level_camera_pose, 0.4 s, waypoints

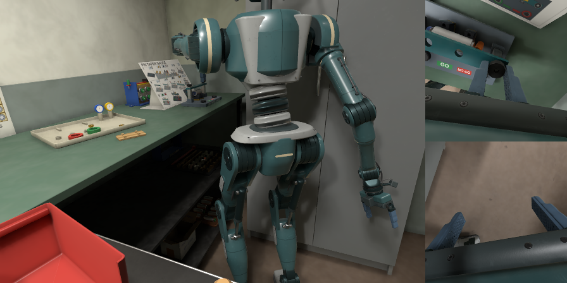R 662 688 856, 26 94 -23, 23 -29 -93, 110. L -64 154 1510, -1 100 0, 27 0 96, 26. Base. Camera 1181, -2 34 94, 100 5 0
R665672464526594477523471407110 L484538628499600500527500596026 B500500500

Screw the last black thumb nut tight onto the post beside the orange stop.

L484539628500600500592500540018
